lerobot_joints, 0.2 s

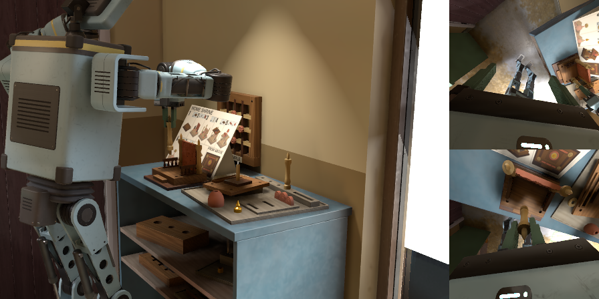R joints 93 26 -82 108 87 -97 70, 397 -79 232, 0 -1 -100, 20 -98 1, 23. L joints 127 62 -85 118 116 -108 89, 334 293 422, 0 0 -100, 46 -89 0, 110. Torso joints 511. Base. Camera -1262 -1600 610, 78 59 -21, 60 -80 0
{"right_j1.pos": 93.3, "right_j2.pos": 26.5, "right_j3.pos": -81.9, "right_j4.pos": 108.2, "right_j5.pos": 86.8, "right_j6.pos": -97.4, "right_j7.pos": 69.8, "right_grip.pos": 21, "left_j1.pos": 126.6, "left_j2.pos": 62.0, "left_j3.pos": -85.3, "left_j4.pos": 118.2, "left_j5.pos": 116.0, "left_j6.pos": -108.4, "left_j7.pos": 88.5, "left_grip.pos": 100, "t1.pos": 510.8, "forward.pos": 0.0, "left.pos": 0.0, "turn_left.pos": 0.0}

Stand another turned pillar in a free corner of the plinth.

{"right_j1.pos": 92.7, "right_j2.pos": 19.4, "right_j3.pos": -84.2, "right_j4.pos": 103.1, "right_j5.pos": 84.8, "right_j6.pos": -95.3, "right_j7.pos": 73.2, "right_grip.pos": 0, "left_j1.pos": 126.7, "left_j2.pos": 62.0, "left_j3.pos": -85.2, "left_j4.pos": 118.2, "left_j5.pos": 116.1, "left_j6.pos": -108.5, "left_j7.pos": 88.6, "left_grip.pos": 100, "t1.pos": 510.5, "forward.pos": 0.0, "left.pos": 0.0, "turn_left.pos": 0.0}
